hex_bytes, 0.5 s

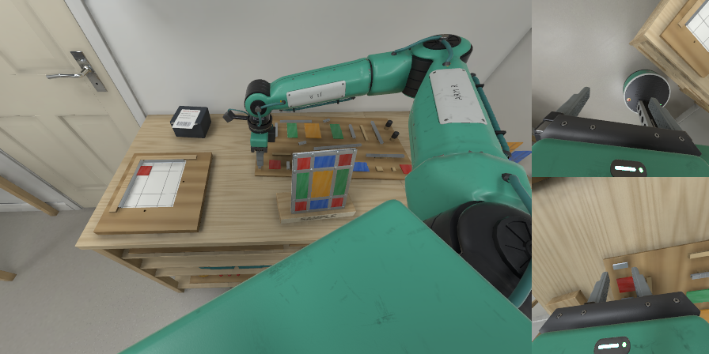R -16 488 468, 0 100 0, 4 0 100, 42. L -509 275 27, 0 100 0, 88 0 47, 110. Base. Head -28 52. Camera 549, 0 79 62, 100 0 0

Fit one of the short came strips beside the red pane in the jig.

7FB7FF9538008008009E9800800800800800800000800800800800800
